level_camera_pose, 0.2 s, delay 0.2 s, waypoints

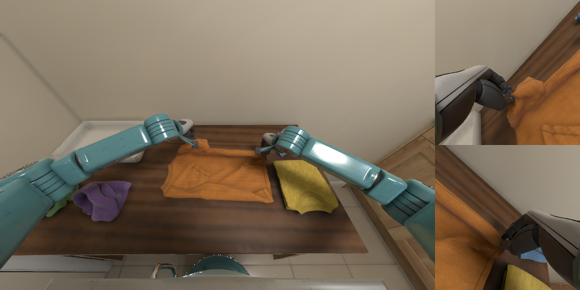R 201 493 387, -1 100 2, 8 -2 100, 0, tips 16 43 123, 21 54 125, 3 50 123. L -113 436 410, 2 99 15, -16 16 -98, 0, tips 16 -43 123, 21 -57 125, 4 -52 124. Base. Head 0 49. Camera 1353, 0 75 66, 100 0 0
R550623347499600502508498600000t500500500i500500500m500500500 L472609353502599515484516402000t500500500i500500500m500500500 B500500500 E500500

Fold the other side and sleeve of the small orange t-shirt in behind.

R550623342498598517494483598000t504531482i497475487m501492495 L472609343500598519493518402000t504468482i499523489m501507495 B499500500 E501500
